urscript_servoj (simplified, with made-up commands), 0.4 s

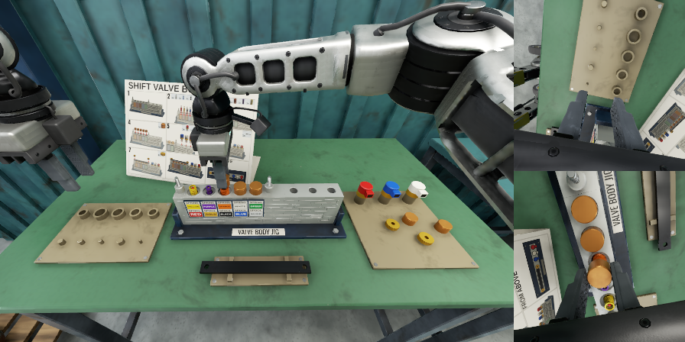R joints 107 8 -103 80 -71 83 -14, 455 18 153, -1 0 -100, -99 12 1, 28. L joints 119 56 -110 102 -74 91 -54, 436 275 200, 1 0 -100, 99 -12 1, 30. Torso joints 438. Base. Head -8 40. Camera 124 -11 441, 76 -10 -64, -13 -99 0
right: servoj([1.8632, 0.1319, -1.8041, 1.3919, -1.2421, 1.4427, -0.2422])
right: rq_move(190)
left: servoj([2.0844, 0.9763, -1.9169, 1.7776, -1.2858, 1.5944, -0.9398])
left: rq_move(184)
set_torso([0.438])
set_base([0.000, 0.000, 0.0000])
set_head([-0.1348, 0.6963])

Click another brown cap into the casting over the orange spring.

right: servoj([1.8547, 0.1343, -1.8096, 1.3974, -1.2498, 1.4336, -0.2399])
right: rq_move(213)
